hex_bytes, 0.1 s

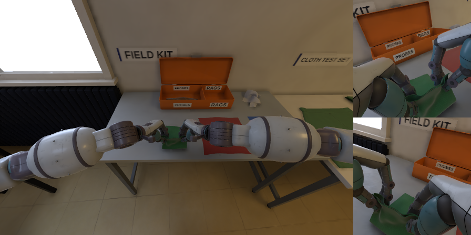R 33 546 391, -37 93 3, -22 -12 97, 0, tips 22 52 151, 30 69 154, 6 66 153. L -63 548 390, 37 93 3, -21 12 -97, 0, tips 22 -51 152, 31 -69 154, 6 -66 152. Base. Head 0 45. Camera 1449, 0 71 71, 100 0 0

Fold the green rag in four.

7F68507F487C824832FFF8008008008008008008008008007E67BA7FA78281D7C8FFF800800800800800800800800800800800800800800
